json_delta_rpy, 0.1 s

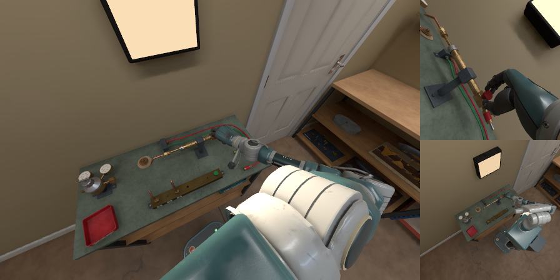R 447 -325 159, 62 -11 -78, 75 37 54, 20, tips 15 29 124, 24 64 126, 6 64 125, -9 40 66, -21 39 60. Base. Head -35 55. Camera 110 -47 751, 47 -33 -82, -57 -82 0

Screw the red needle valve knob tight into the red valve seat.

{"arm": {"position": {"x": 0.4, "y": -0.2, "z": 0.2}, "rotation": {"roll": 4.2, "pitch": -0.9, "yaw": -5.5}, "grip": 0.05, "index": {"index_x": 0.1, "index_y": -3.8, "index_z": -0.8}, "middle": {"middle_x": 0.0, "middle_y": 1.2, "middle_z": -0.7}}}
